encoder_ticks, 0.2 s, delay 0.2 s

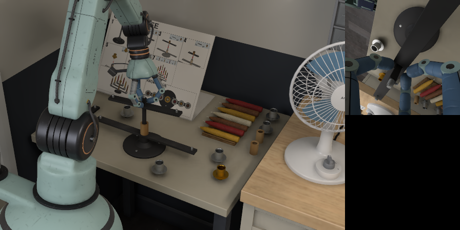R joints -11 12 115 -16 58 23, 346 14 151, -20 -25 -95, 98 -6 -19, 18, tips 0 -23 133, 9 11 127, -8 11 129. Torso joints 222. Base. Camera -849 -716 1039, 74 39 -55, 48 -88 2
1928,2189,3359,1862,2707,2315,18,0,-23,133,9,11,127,-8,11,129,222,0,0,2048

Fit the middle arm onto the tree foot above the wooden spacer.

1843,2276,3348,1694,2758,2542,0,0,-8,121,10,3,127,-4,1,123,222,0,0,2048
